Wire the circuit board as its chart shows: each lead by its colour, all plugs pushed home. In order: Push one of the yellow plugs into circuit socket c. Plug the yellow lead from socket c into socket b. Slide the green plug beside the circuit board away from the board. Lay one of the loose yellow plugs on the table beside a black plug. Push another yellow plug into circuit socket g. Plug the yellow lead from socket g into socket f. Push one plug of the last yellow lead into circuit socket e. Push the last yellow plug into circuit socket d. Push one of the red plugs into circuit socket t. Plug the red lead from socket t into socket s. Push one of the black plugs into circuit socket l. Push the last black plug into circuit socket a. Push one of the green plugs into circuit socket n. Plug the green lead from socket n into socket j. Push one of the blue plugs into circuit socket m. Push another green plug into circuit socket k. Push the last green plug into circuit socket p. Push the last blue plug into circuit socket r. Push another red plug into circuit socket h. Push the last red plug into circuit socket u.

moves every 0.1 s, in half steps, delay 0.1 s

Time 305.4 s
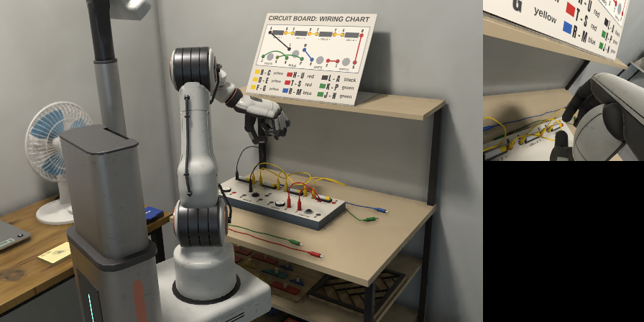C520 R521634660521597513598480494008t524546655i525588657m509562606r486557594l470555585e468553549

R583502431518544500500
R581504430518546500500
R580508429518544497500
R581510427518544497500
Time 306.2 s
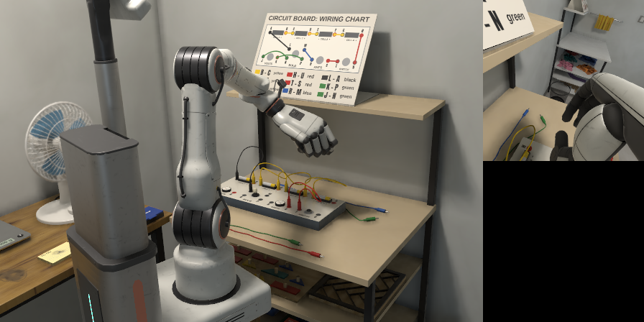C520 R556639632533591525572492431008t524546655i525588657m509562606r486557594l470555585e472552545

R562566443510542495500
R555582455505540497500
R545592473504534498500
R540596487503530500500
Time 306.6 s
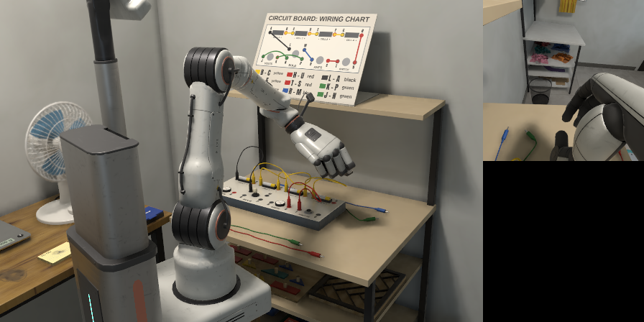C520 R569654621542589520548497412008t524546655i525588657m509562606r486557594l470555585e480555556

R537592500502528501500
R536590513502526501500
R534578519502522501500
R530564518502518504500
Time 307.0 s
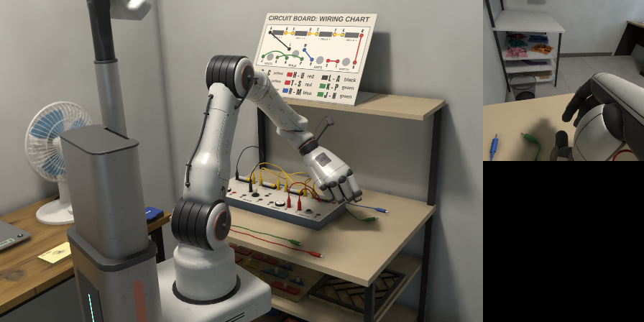C520 R578676623544589511527499404008t524546655i525588657m509562606r486557594l470555585e491565572

R524552515502514504500
R518540513502510501500
R509522505
hold
